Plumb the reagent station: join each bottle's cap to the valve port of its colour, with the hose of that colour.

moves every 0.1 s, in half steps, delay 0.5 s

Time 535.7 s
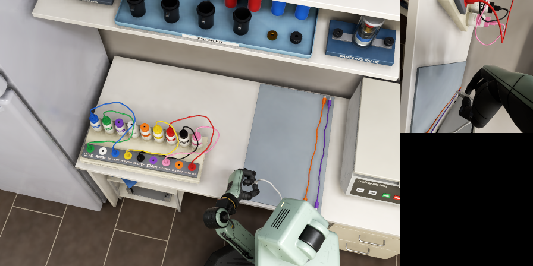C566 R542913382586544527470499595000t523542628i525568631m508554575r486551567e569929304

R402512460513464484500
R392510458515464485500
R387506462515468485500
R387494474512472490500
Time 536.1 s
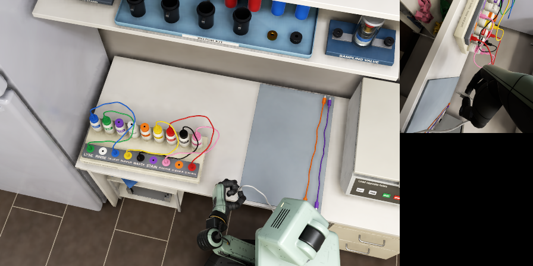C566 R526914376579532552445500584000t523542628i525568631m508554575r486551567e575928307

R389474493507474495500
R390458509500476500500
R394446522496476501500
R395438528493476503500
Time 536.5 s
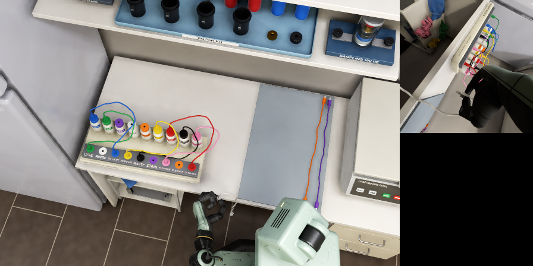C566 R504915368565516574425500566000t523542628i525568631m508554575r486551567e569929312

R395436528493476503500
R395436528493476505500
R394436530493476505500
R396436533493476503500
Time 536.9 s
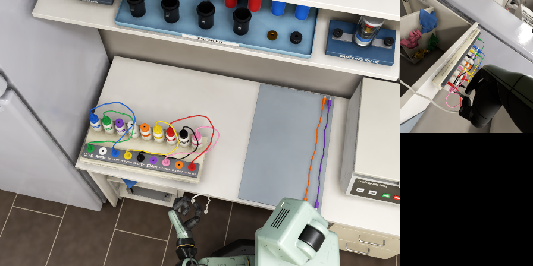C566 R480908368552511585415501552000t523542628i525568631m508554575r486551567e553930310

R397440535493476503500
R403446546495478503500
R414460565495484503500
R428474586497488504500
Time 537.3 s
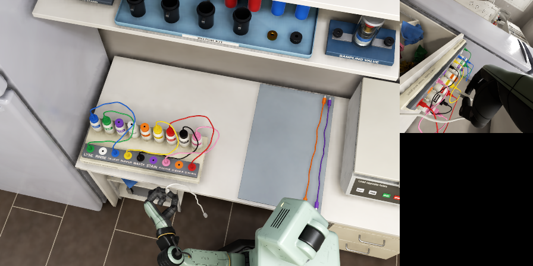C566 R457895374537517591407501538000t523542628i525568631m508554575r486551567e532928311

R439486604
R451494615
R464498621
R480502624
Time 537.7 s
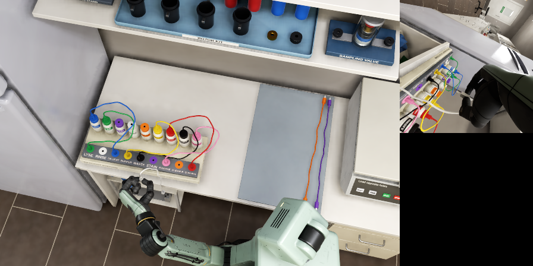C566 R435883383523522595403501524000t523542628i525568631m508554575r486551567e513921316

R493504627
R502506625
R508512616
R509520600500498500500
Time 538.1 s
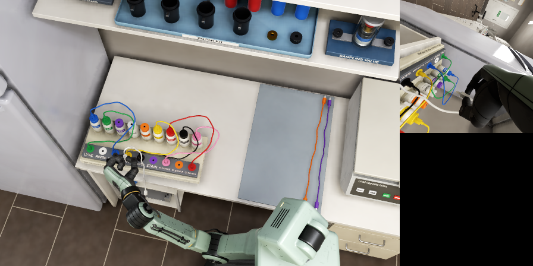C566 R423880406521523595402501521000t523542628i525569631m508554575r486551567e504915328

R509528571t504523487
R506532542t503525485i505475482
R502526519t503525486i505475483
R499516506t503521488i504478486m500501499r500501499
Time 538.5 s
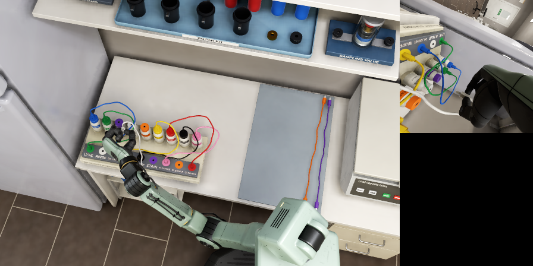C566 R422882433520523595402500521000t523542628i525569631m508554575r486551567e503911340

R498508500t502517491i503481489m500501498r500501498
Rt502514493i503485491
Rt501513494i502486492
Rm500500501r500500501
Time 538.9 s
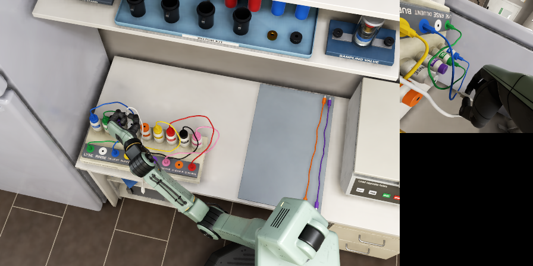C566 R423887446520523595402501520000t522542628i525569631m508554575r486551567e505910344

hold
hold
R501512496502500500500
R504528493504500501500
